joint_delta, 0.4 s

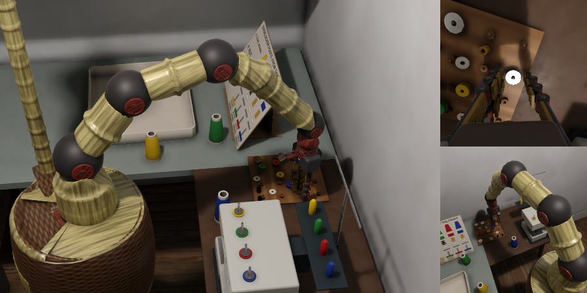R joints 7 42 27 72 0 39 -4, 694 -83 37, -1 0 -100, -6 -100 0, 36. Torso joints 252. Base. Camera -168 -1185 1521, 33 65 -69, 89 -46 0

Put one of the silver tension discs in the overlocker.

R499500500499500501501489 B500500500
